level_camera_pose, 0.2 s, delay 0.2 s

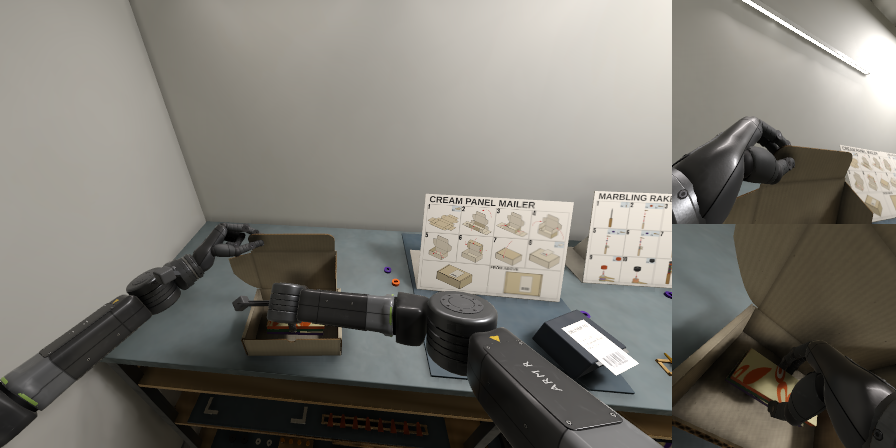R -110 607 426, 0 100 0, -1 0 100, 45, tips 15 15 124, 23 76 125, 6 76 125, -10 43 56, -22 42 50. L -185 385 477, 90 30 32, 7 62 -78, 0, tips 18 -42 124, 25 -57 126, 5 -50 124, -10 -43 56, -22 -41 51. Base. Head 0 35. Camera 650, 0 57 82, 100 0 0
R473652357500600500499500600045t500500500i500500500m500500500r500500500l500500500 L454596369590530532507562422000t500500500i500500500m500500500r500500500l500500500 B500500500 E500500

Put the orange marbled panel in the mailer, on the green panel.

R473652356500600500500500600030t502527494i500486497m500487497 L454600367590518539507583445000t500464478i493525488m500513492r500499500
